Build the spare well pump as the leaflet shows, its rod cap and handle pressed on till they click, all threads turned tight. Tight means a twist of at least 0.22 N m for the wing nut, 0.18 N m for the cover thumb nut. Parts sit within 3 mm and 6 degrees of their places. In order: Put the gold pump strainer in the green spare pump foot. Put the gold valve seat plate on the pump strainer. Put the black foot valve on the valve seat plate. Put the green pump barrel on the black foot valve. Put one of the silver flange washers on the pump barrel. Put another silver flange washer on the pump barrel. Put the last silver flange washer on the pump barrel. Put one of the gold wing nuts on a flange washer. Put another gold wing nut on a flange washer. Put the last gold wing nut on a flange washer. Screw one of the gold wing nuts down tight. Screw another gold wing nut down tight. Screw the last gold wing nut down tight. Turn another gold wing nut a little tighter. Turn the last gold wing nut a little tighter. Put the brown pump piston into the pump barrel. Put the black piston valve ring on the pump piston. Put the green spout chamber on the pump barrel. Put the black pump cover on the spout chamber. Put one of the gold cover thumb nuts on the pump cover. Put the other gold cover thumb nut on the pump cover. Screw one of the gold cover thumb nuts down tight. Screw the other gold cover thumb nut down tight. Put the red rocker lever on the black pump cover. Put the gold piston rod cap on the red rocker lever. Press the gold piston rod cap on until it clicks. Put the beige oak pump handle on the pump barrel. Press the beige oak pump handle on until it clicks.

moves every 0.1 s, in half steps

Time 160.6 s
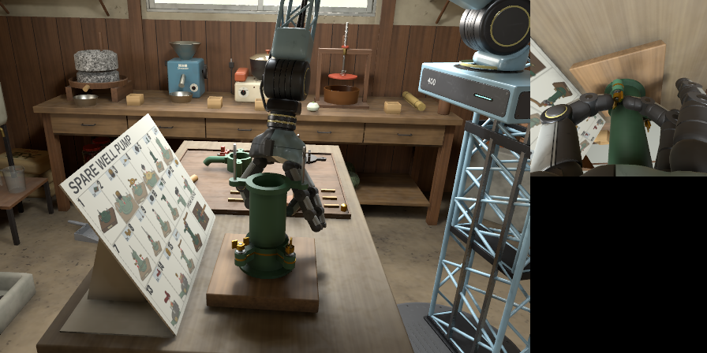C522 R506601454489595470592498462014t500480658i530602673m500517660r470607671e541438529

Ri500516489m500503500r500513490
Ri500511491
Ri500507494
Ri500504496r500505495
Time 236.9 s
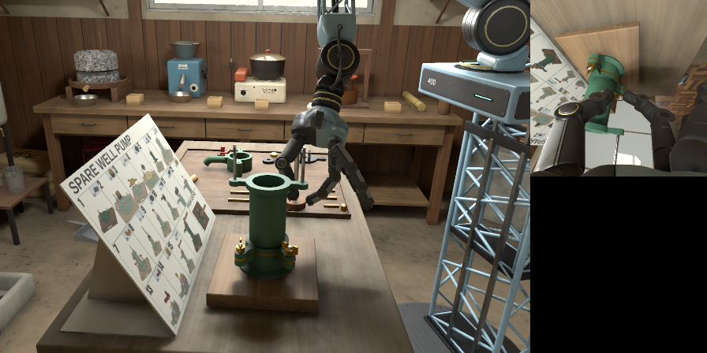C522 R522586450477584451596511474014t500480676i530624657m500517678r470624657e548430542

R483498524496452502500e483536593
R479500526496444502500
R475500527496436502500
R469500529496432502500
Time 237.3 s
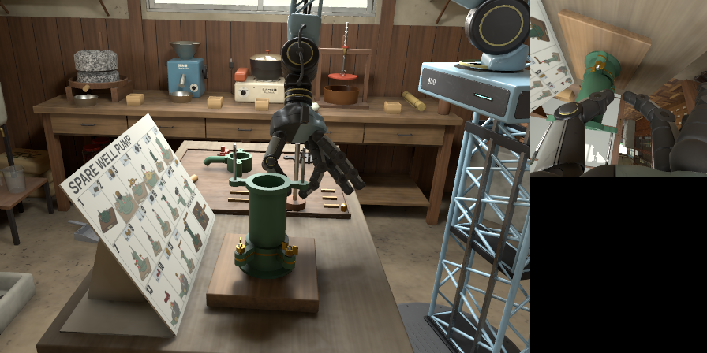C522 R518586456500583444598513518014t500480676i530624657m500517678r470624657e545436558

R465500528496430502500
R463504522496430502500
R462506518498432502500
R464508512498434500500e475516402
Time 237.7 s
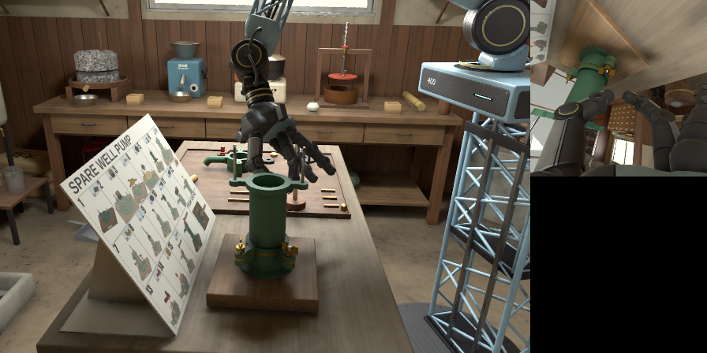C522 R510587461527581448576515564014t500480676i530624657m500517678r470624657e541440551

R465512504498436500500e474524390
R473520487498448500500e473532398
R483530472500464500500e476538415
R493524475502480500500e487526438
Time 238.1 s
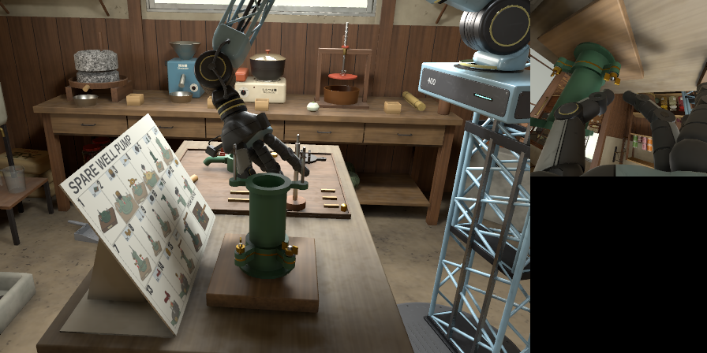C522 R506591459544580459550516585014t500480676i530624657m500517678r470624657e535447532

R498514486502492500500e497510459
R499502494500498502500e503498474
Re504494480
hold
